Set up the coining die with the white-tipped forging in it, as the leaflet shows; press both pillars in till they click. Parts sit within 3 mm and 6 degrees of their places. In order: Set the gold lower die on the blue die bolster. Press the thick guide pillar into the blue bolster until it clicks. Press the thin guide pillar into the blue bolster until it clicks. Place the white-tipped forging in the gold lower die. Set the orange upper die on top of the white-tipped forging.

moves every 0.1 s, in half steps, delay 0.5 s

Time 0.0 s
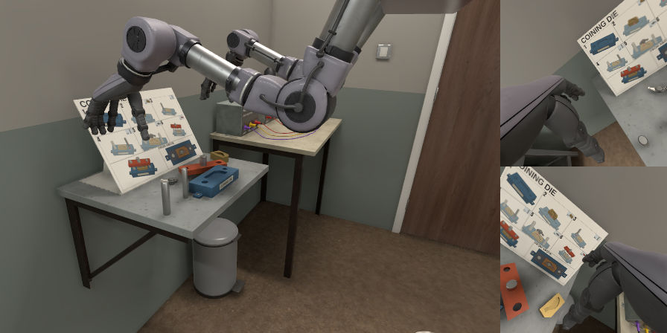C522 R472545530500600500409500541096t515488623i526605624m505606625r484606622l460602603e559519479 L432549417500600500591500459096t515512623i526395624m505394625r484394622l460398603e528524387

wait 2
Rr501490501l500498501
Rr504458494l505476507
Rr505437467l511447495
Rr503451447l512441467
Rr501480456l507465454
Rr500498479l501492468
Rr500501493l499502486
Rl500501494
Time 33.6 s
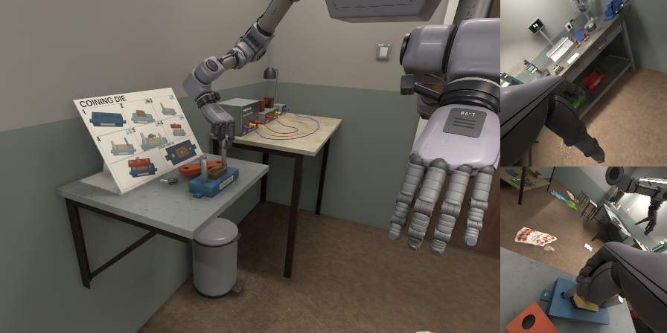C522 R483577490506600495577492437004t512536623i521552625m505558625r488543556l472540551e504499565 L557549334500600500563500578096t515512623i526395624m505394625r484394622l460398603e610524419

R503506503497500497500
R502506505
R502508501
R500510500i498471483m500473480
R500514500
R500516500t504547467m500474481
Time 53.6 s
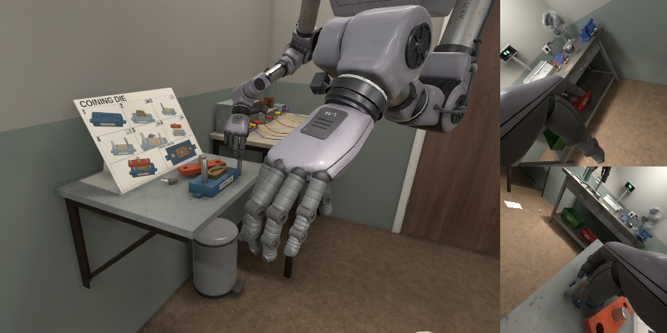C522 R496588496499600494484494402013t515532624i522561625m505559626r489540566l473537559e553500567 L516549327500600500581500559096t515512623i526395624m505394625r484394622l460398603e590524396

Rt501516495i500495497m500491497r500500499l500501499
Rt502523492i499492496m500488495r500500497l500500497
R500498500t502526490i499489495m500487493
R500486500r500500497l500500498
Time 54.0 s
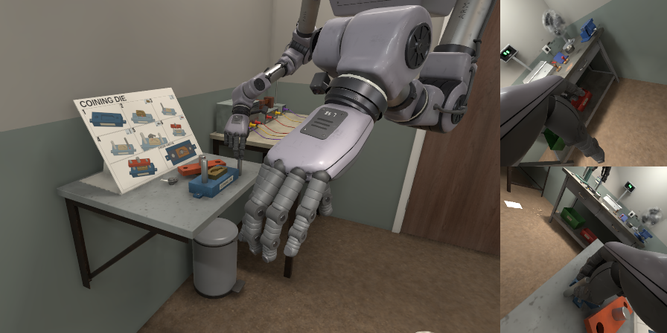C522 R496588496499600494484494402011t515531625i521556626m505558625r489540566l473537559e553500567 L516549327500600500581500559096t515512623i526395624m505394625r484394622l460398603e590524396

R498470499t502525490m500486493r500500497l500500498
R496446498i499488496m500485493r500500497l500500498
R489426495500496500500t503527489i499488495m500484492r500500497l500500498
R474438489500474500500t503530487i499486494m500483491r500501497l500501498
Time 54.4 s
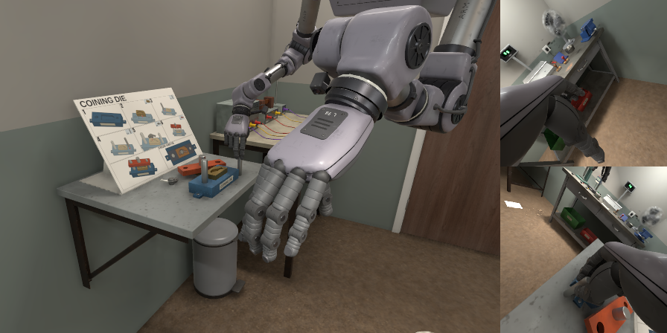C522 R497588496499600494484494402007t515534624i521556625m505556626r489540563l473537557e553500567 L516549327500600500581500559096t515512623i526395624m505394625r484394622l460398603e590524396

R462466483500452500500t504533485i499485493m500482490r500501497l500501498
R450488475497438501500l500501498
R452502476496438498500r500501499
R463512479496454498500m500481489r500501499l500501499
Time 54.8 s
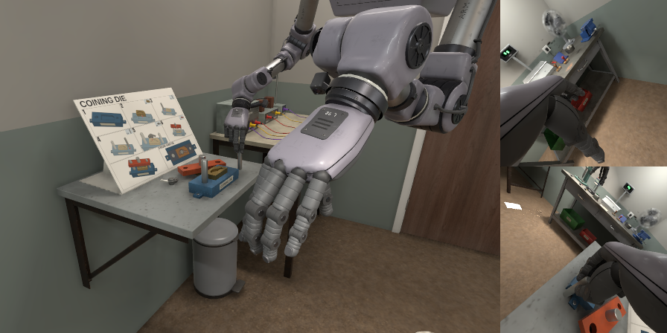C522 R495576496500600495486495401006t515534624i521555625m505556626r489540559l473537554e547492574 L516549327500600500581500559096t515512623i526395624m505394625r484394622l460398603e590524395

R476518485498474499500
R490518493500488500500
R496512498500496500500
hold
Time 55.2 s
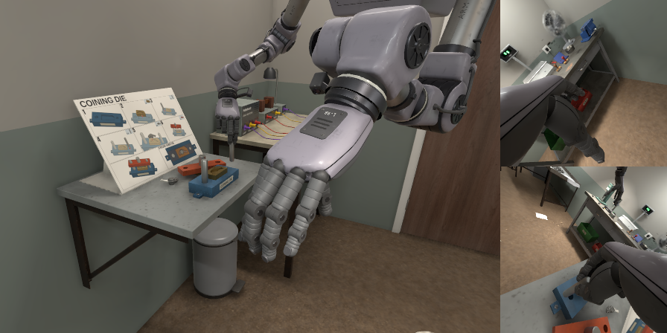C522 R486574491502600494527493404006t515535624i521555625m505556626r488541557l473539552e530494570 L516549327500600500581500559096t515512623i526395624m505394625r484394622l460398603e590524396

hold
hold
hold
hold
